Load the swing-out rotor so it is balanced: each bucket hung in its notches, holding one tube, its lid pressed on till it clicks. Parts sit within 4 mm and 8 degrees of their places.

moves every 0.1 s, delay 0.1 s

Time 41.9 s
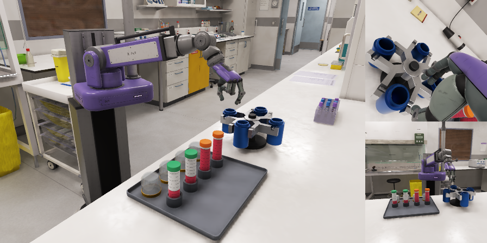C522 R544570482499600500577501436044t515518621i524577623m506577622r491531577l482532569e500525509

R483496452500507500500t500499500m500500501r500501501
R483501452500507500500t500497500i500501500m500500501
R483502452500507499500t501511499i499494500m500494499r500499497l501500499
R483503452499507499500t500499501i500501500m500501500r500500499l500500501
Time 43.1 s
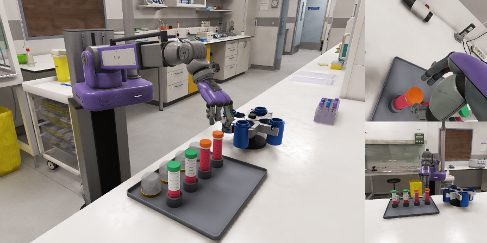C522 R529576436500600500560501420044t515518622i524577623m506577623r492531579l482532571e492529475

hold
R499505502
R499510502
R499512501
R498511501
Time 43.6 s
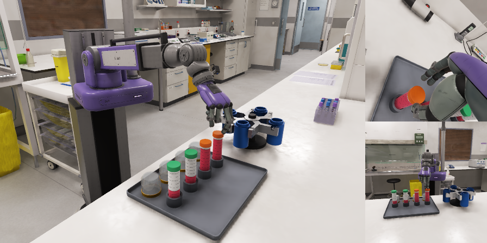C522 R529580437500600500560501420044t515518622i524577623m506577623r492531579l482532571e492533475

R498508500
R499504500t500503500i500498500m500498500
R499502500t500506500i500495500m500495500
Rt500509500i500492500m500491500
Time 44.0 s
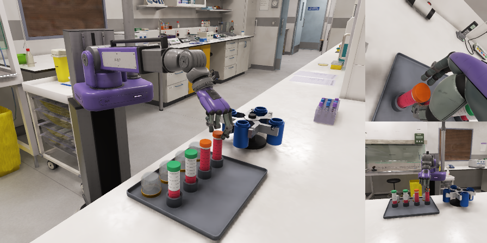C522 R529583437500600500560500420041t515519622i524576623m506576623r492531579l482532571e492535475

Rt500505500i500490500m500495500
Rt500504500i500496500m500495500
Rt500500499i500499500m500499500
Rt501507498i500499499m500497499r500500498l501500499
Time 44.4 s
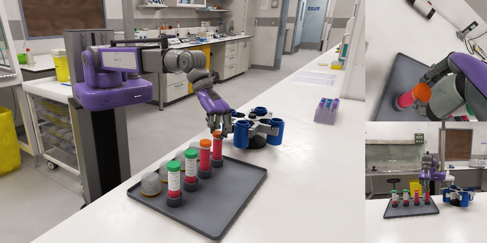C522 R528583437500600500560500420030t515524623i524569623m506569623r492531579l482532571e492535475

R499498500t501512496i499496499m500495498r500499496l501499497
R499489500t501511497l502499496
R499477501t500509498r500499496l502499496
R499463502i500495499r500499496l502500496
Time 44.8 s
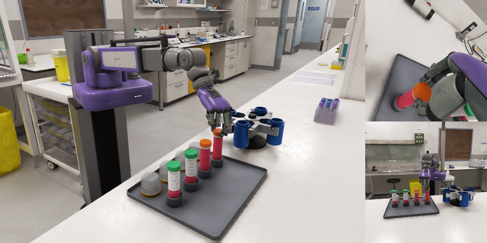C522 R529580437500600500560501420028t515526621i523569623m506569623r492531576l483531567e492534475

R501453504r500499496l501499496
R508451510t501510497m500495498r500499496l501499496
R514454519t501512497i499495499m500494498r500499496l501499496
R521463528t501513496i499494499r500499496
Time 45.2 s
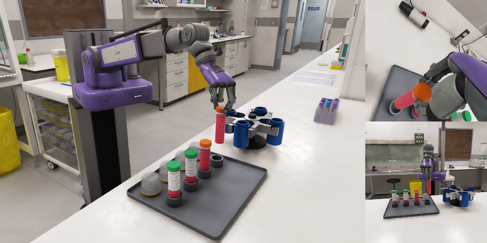C522 R531561440500600500560500420028t515526622i524568622m507569623r492529571l484530562e494519477

R527472535m499493498r500499496l500500498
R530481539r500499496l500501498
R531488541r500499496
R532493542
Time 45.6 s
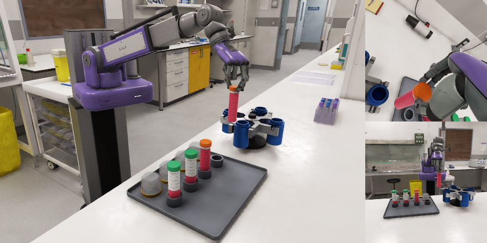C522 R545550457499600500559500420027t515527621i524569623m506569623r492528567l483530558e507507492

R533496542
R532498542r500501498l500500499
R532499542
R532499542
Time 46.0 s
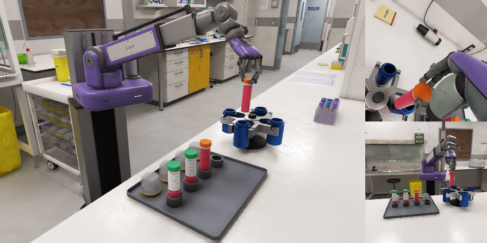C522 R561549476499600500559500420027t515527621i524569623m506569623r492528565l483531557e520507507

R532500541r499501498
R531502541
R529504538
R522507529
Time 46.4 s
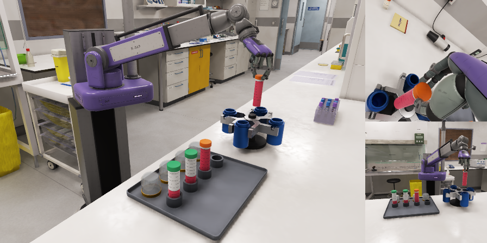C522 R575551493499600500560500420027t515527621i524569623m506569623r492529564l483531556e532507521

R514509519
R506507509
Rt501508498i499495499m501495498r500500498
hold
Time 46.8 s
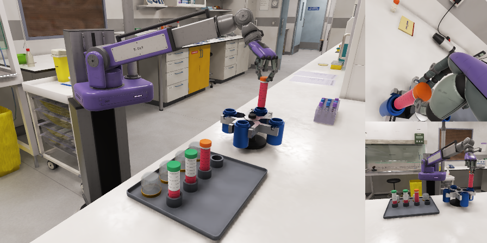C522 R579554498499600500560500420027t515526622i524569623m506569623r492529564l483531556e536510525

R498498500
Ri499496500m500496499
hold
R499500501
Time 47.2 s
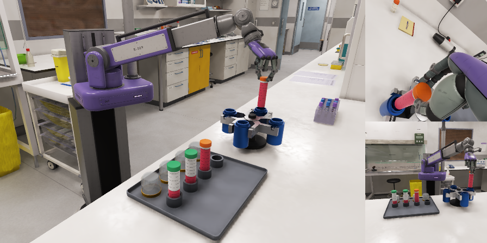C522 R579554498500600500560500420028t515526622i524569623m507569623r492529564l483531556e536510525

R499501501500500499500
R498504501
R498507501
R499515500
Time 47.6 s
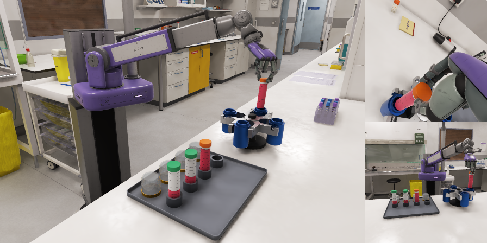C522 R579555498500600500560500420028t515526622i523569623m507569623r492529564l483531556e536511525

R499525500
R498533500
R498536500
R499532500t501510497i499494498m499494498
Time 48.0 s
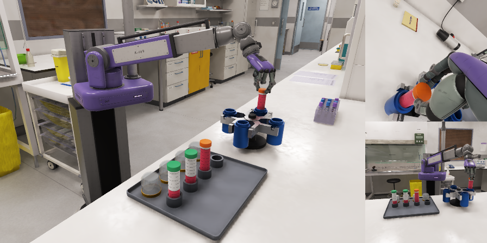C522 R579570498500600500560500420028t515526622i523569623m507569623r492529564l483531556e535523525

R499524500t501512497m499493498
R498513500i499493499
R498504500
hold
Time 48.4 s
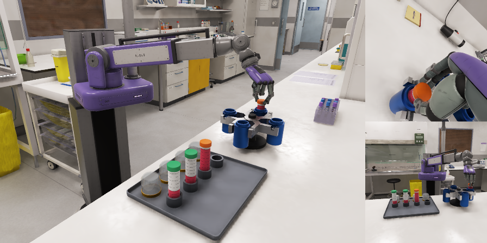C522 R579577498500600500560500420027t515526622i523568623m506568623r492529564l483531556e535529525

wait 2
Rt500506498i500497499m500497499r500500499
R499498500t500501500i500501500m500501500r500500499
Rt500499500r499500500
R499497500m500501500r499500500
R498489499t500499500i500501500m500501500r500500499
R496480496t500499500m500501500r500500499
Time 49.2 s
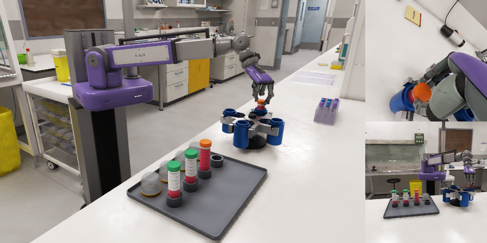C522 R579576498500600500560500420030t515524622i523570623m506570623r492529564l483531556e535529525

R489473488t500495500i500505500m500505500r500500501l500500502
R482472478t500494500i500507500m500506500r500500503l500499505
R475481468r500501509l500501507
R470492462l500502510
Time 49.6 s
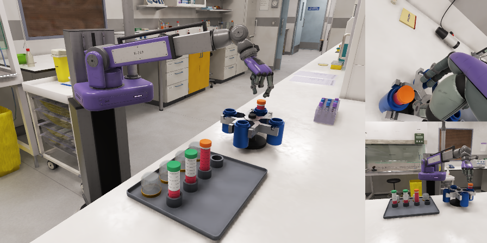C522 R574565492501600500560500420040t515520622i523575623m506575623r492529567l482530559e529520518

R468499459l500502508
R467502459r499501503
R468503460r499501503
R468503459r499501503l500501502
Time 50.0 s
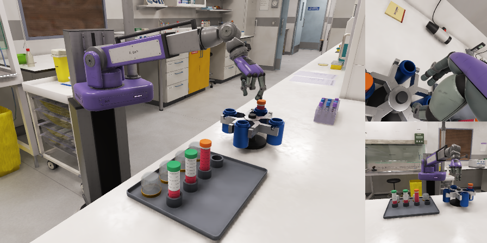C522 R560566474501600501560500420043t515518622i523577623m506576623r492530575l482532567e516521504

R467504459l500501502
R467504460
R468503460
R468503460l500500501
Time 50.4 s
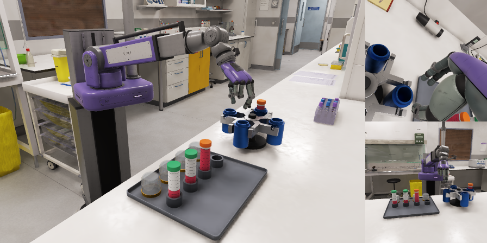C522 R546567457501600501560500420044t515518622i523577623m506576623r491531578l482533569e504522490

R468504460
R467504459
R468504460l501500501
R468504460
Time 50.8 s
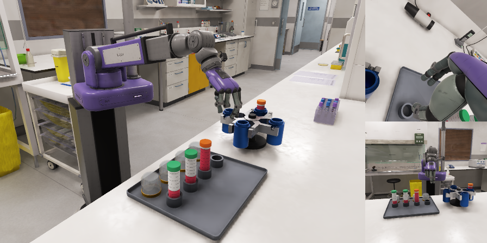C522 R532569439501600501560500420044t515518622i523577623m506576623r491531578l481532569e493524475

R469506462
R471509465l500500501
R479513475499500501500
R487514484
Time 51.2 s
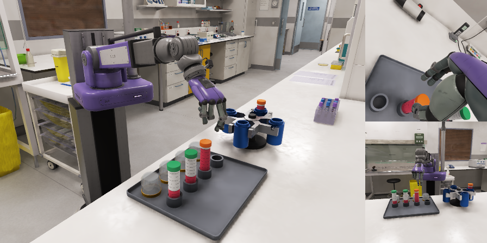C522 R520573424501600501560500420044t515518622i523577623m506576623r491531578l482532570e484527463

R493508493
hold
hold
hold
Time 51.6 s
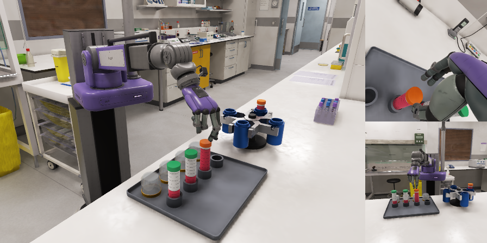C522 R517576421500600500560500420044t515518622i523577623m506576623r491531578l481532570e483529462

R500505501
R500511501
R499513501
R499511501
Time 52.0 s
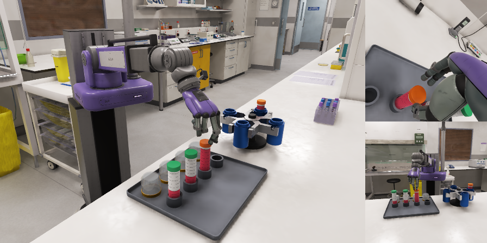C522 R518580421500600500560500420044t515518622i523577623m506576623r491531578l481532570e483533462

R499507501
R499504500t500502500i500497500m501499500
R499502500t500505500i500494500m501495500
Rt500508500i500491500m500492500
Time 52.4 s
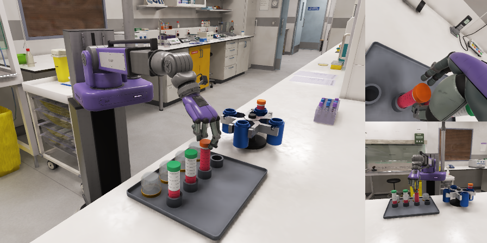C522 R518583421500600500560500420042t515519622i523576623m506576623r491531578l481532570e483535462

Rt500510500m500490500
Rt500504500i500493500m500495500
Rt500500499i500497500m500500499
Rt501505498i500496499m500498499r500500498l501500500
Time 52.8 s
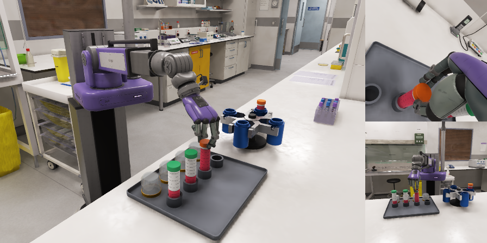C522 R518583422500600500560500420029t515524622i524568623m507569623r491531578l481532570e483535462

R499498500t501512496i499495498m500495498r501499496l502499496
R499490500t501510498i499496499m500496499
R499479501t501510498i499494499m500495499r500499496l502499496
R499468502r500499496l502500496
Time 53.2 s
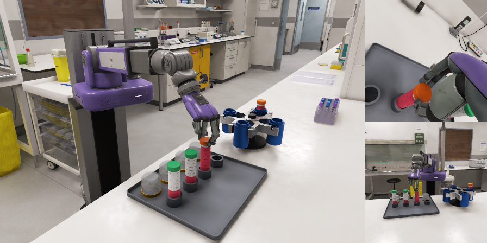C522 R518580421500600500560500420028t515525621i524568623m507569623r492530575l483531566e483534462

R501459504500501500500r500499496l501500496
R510460513500502500500r500499496l501499496
R520466524500503500500t501512497i499494499m499495498r500499496l500499496
R526475532500503500500t501513497i499493499m499494498r500499496
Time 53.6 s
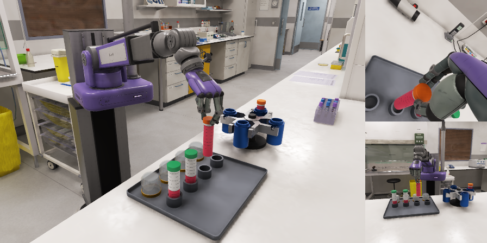C522 R521565425500600500558500419028t515525622i524567623m507568623r492529571l484530561e486521464

R529482535500503500500r500499496l500500498
R530484537501503500500t501513496i499492498r500499496l500501498
R530484537501503499500r500500496
R530485537500503499500
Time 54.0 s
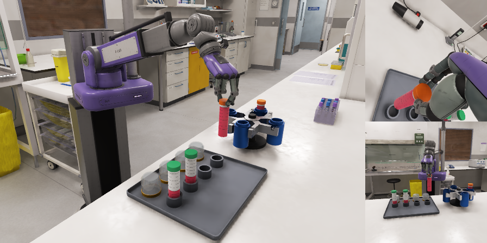C522 R536556442500600500554500416027t515525622i524567623m506568623r492528566l483531557e500512480

R530486537500503500500
R529488536
R526491533501502500500i499493499r500501498
R519499524501502499500
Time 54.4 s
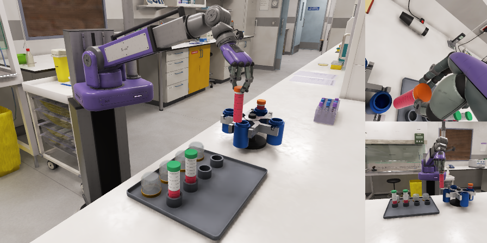C522 R549551457499600500550500414027t515526622i524567623m506568623r492528565l483531557e512508493

R511507514500502499500
R504507506
hold
hold
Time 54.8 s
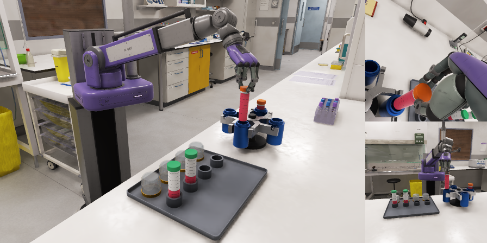C522 R553554461500600500549500413027t515526621i524567623m506568623r492529565l483531557e515510497

hold
R499501500
R499503501
R499506501
R499510500
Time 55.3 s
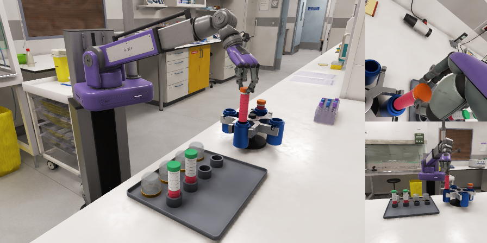C522 R553555461500600500549500413027t515526621i524567623m506568623r492529565l483531557e515512497

R499519500
R499529500
R498535500
R498535500
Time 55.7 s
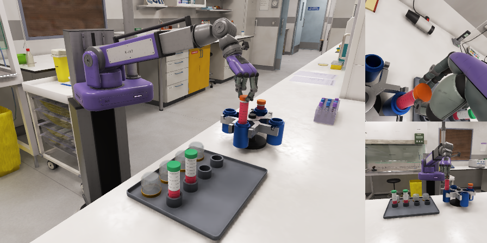C522 R553563461500600500549500413027t515526621i524567623m506568623r492529565l483531557e515519497

R499528500500500500500
R499518500
R498509500
hold
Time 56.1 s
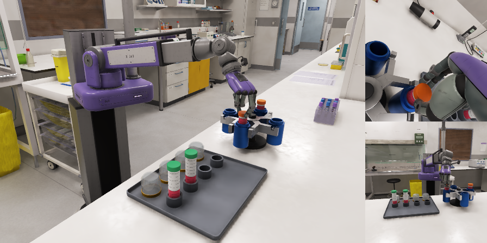C522 R553577461500600500549500413027t515526621i524567623m506568623r492529565l483531557e515530497

hold
R499499500
Rt501510498i499494499m500495498
Rt500503500i500498500m500498500
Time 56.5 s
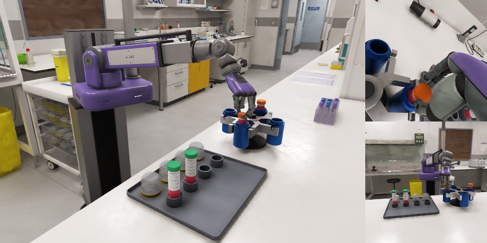C522 R553577461500600500549500413027t515526621i524567623m506568623r492529565l483531557e515530497

R499498500t500499500i500501500m500501500r500500499
Rr500500499
R499497500i500501500m500501500r499500500
R498489500t500499500i500501500m500501500r499500500
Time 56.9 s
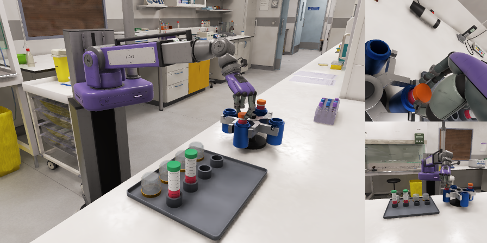C522 R553577461500600500549500413030t515524622i524568623m506570623r492529565l483531557e515529497

R497480498t500497500i500503500m500503500r500500499
R491472491t500493500i500508500m500507500r500500503l500500503
R484469482t500495500i500508500r500499505l500500505
R476476472r499502509l500501510
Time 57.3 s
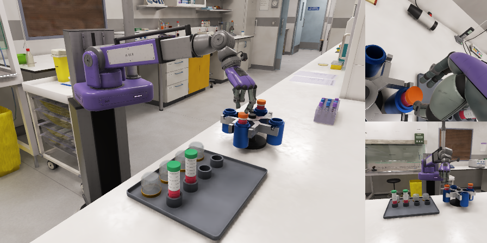C522 R552569460500600500549500413036t514521622i524572623m506573623r492529565l483531557e514523496

R470487465r499502507l500501506
R468497462
R468503461r500501503l500501502
R468507461r500501503l500501502
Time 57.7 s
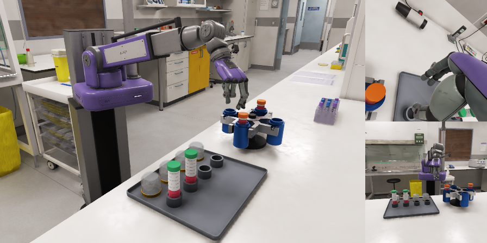C522 R540563446500600500549500413044t514518622i524577623m506577623r491530575l482532565e504518484

R467508461l500501502
R467507462l500500504
R467507462r500500501l500500504
R467508462
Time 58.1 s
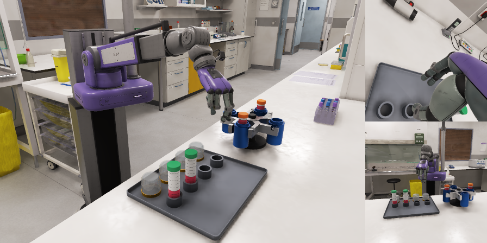C522 R524567427500600500549500413044t514518622i524577623m506577623r491531578l482532569e490522467

R468509462
R469511464
R472513467
R480514476
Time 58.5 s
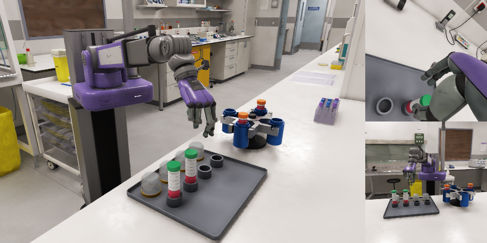C522 R511572411500600500549500413044t514518622i524577623m506577623r491531579l482532570e479526453

R487514486
R493508494
hold
hold
